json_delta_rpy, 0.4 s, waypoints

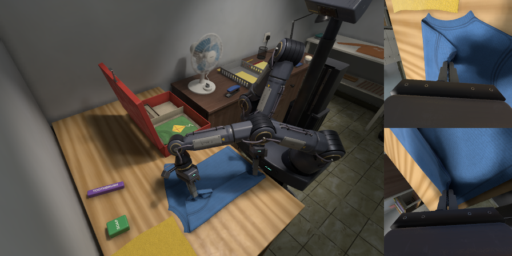R 290 54 26, 41 46 -79, -56 -56 -61, 3. L 587 -20 37, -1 50 -87, 0 -87 -50, 3. Base. Camera 887 339 802, -46 -59 -66, -80 60 2

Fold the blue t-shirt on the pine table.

{"right": {"position": {"x": -0.2, "y": 0.2, "z": -0.1}, "grip": 0.00}, "left": {"position": {"x": -0.4, "y": 19.7, "z": 27.3}, "rotation": {"roll": -3.2, "pitch": -0.3, "yaw": 0.0}, "grip": 0.01}, "base": {"forward": 0.0, "left": -0.1, "turn_left": 0.0}}
